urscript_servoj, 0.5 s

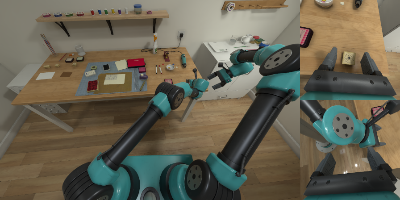R joints 25 40 76 23 77 57, 599 -465 184, 0 71 -70, 100 0 0, 88. L joints -43 89 57 -94 44 -67, 727 -382 69, 80 0 -61, 0 -100 0, 66. Camera 43 -2 742, 59 -1 -81, -2 -100 0
servoj([0.4414, 0.6925, 1.3185, 0.4046, 1.3491, 0.9897]) # right
rq_move(17) # right
servoj([-0.7537, 1.5482, 0.9966, -1.6328, 0.7723, -1.1775]) # left
rq_move(77) # left

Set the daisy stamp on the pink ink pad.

servoj([-0.7343, 1.6372, 0.8811, -1.6255, 0.7588, -1.2117]) # left
